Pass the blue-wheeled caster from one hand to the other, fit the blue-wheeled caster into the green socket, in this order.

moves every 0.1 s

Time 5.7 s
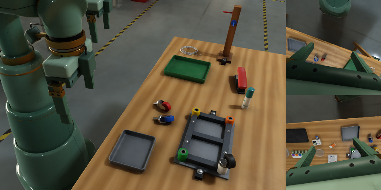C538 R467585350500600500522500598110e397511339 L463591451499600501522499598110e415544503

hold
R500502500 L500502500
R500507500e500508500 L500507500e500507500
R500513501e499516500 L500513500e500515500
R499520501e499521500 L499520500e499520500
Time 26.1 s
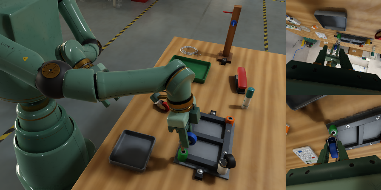C538 R535636366524597489542500591025e450580366 L478624395567552447559504580035e443624490

hold
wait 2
R500500501
R501501501
R501502502
R502503502
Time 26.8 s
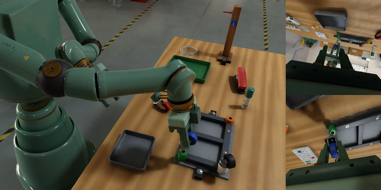C538 R535636366523597489542500591025e450580367 L478624395567552447559504580035e443624490

R501505502
R501505501
R500506500
R500506500
R499504500
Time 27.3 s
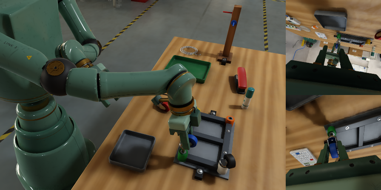C538 R536640367523597489542500591025e451581369 L478624395567552447559504580035e443624490

R499502500
hold
hold
hold
R500501500
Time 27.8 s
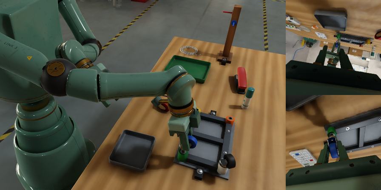C538 R536640367524597490542499591025e451581369 L478624395567552447559504580035e443624490

R500503500
R499506500500500500500
R499508500
R499508500
R499507500
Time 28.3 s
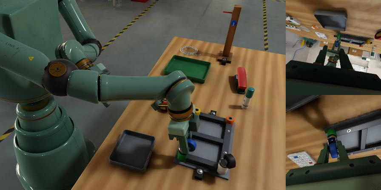C538 R536644367524597490542499591025e451583371 L478624395567552447559504580035e443624490

R499506500
R499504500
hold
R499503501
R499502501
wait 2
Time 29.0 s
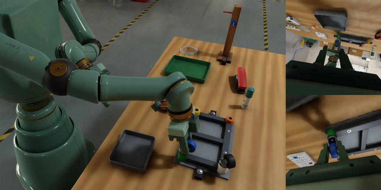C538 R536645367524597490542499591025e451583371 L478624395567552447559504580035e443624490

R499502500500500500535
hold
hold
hold
R499498501
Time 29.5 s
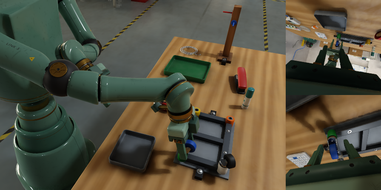C538 R536646367524597490542499591060e451583371 L478624395567552447559504580035e443624490

hold
R498495501
R497488501
R495479502
R493470503
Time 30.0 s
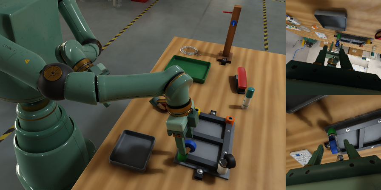C538 R534639367524596489542499591060e449583367 L478624395567552447559504580035e443624490

R493464503
R493461503e498485485
R494465503
R496474502
R498484501501500501500
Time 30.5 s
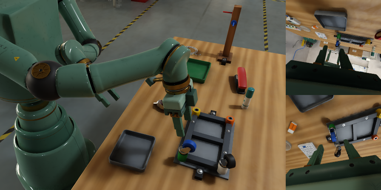C538 R532622369524596490542499591060e448577360 L478624395567552447559504580035e443624490

hold
hold
hold
hold
hold
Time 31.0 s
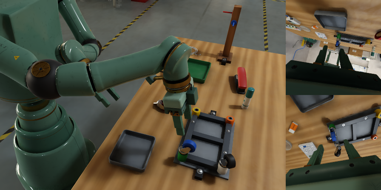C538 R532621369523597490542499591060e448576360 L478624395567552447559504580035e443624490

hold
hold
hold
hold
hold
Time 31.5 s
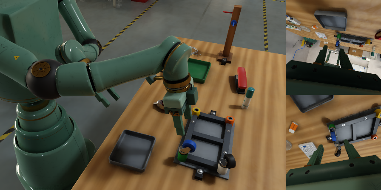C538 R532621369523597490542499591060e448576360 L478624395567552447559504580035e443624490

done
